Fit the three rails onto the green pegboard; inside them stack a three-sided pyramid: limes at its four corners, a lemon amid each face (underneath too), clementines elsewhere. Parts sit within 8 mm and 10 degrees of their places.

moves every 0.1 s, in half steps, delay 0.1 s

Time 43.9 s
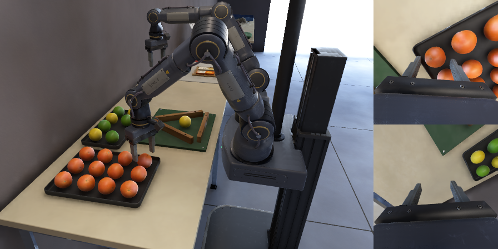C528 R461597599500600500433500426068e538534588 L461641460500600500433500425067e515531433

hold
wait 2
L502498502
hold
L502498502
hold
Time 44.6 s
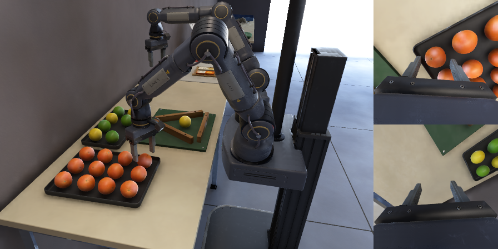C528 R461597599500600500433500426068e538534588 L461641461500600500433500425067e515531433

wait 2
L502518500
L500534500500502498483
L502526500
L502508500500500500500
hold
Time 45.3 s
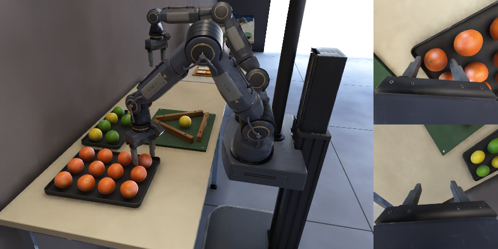C528 R460597599500600500433500426068e538534588 L461646461501600500433500426058e512533434

L502498500
hold
L502498500500500500496
L502498500
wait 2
L502478502
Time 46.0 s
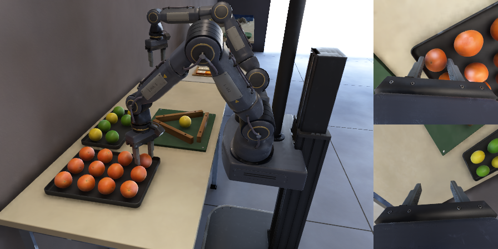C528 R461597599500600500433500426068e538534588 L461646461500600500433500426052e512533434

L505456509
L519446538500502502500
L534450570500506500500
L545460597500512500500
L551470612500516500500
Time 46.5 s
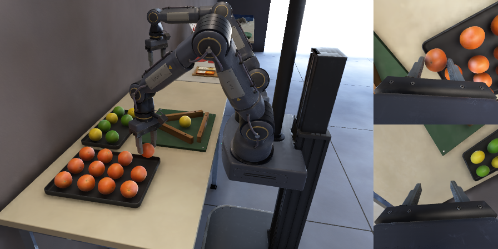C528 R461597599500600500433500426068e538534588 L465635471500600500431500428052e518528437

L554476616500520500500
L554478616500524500500
L554478614500526500500e483502543
L554478618502526500500
L554478620502526500500
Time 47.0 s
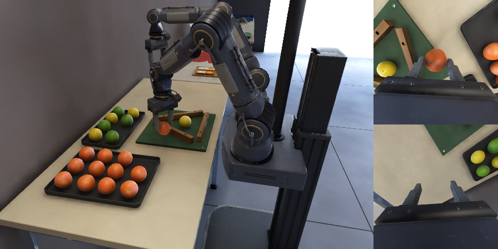C528 R461597600500600500433500426068e538534588 L479629502500600500418499443052e515528449

L554478616500524500500
L554480616500524500500
L556486618502524500500
L554502614502520500500
L548520607500516500500
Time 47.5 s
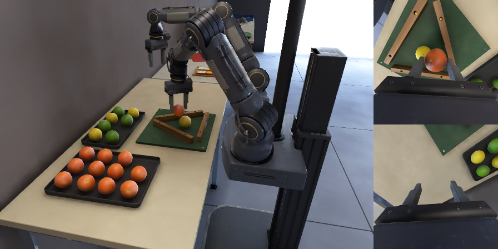C528 R461597600500600500433500426068e538534588 L495625536500600500407500464052e512531468

L539546582500510500500
L525564549
L511562521
L503548506
L500538498
